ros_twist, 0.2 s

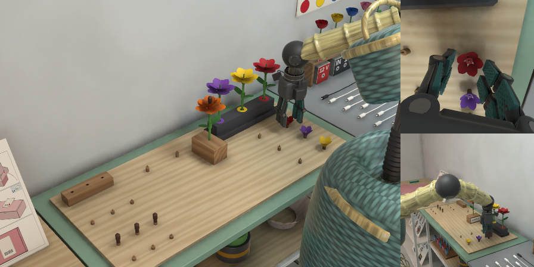R 633 -458 59, 0 0 -100, -37 -93 0, 49. Base. Camera -335 905 1126, 59 -58 -57, -70 -72 0

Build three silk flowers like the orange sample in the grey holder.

twist: {linear: {x: -0.003, y: -0.001, z: -0.001}, angular: {x: 0.00, y: 0.00, z: 0.00}}
gripper: {position: 0.036}
cmd_vel: {linear: {x: 0.000, y: 0.000}, angular: {z: 0.00}}
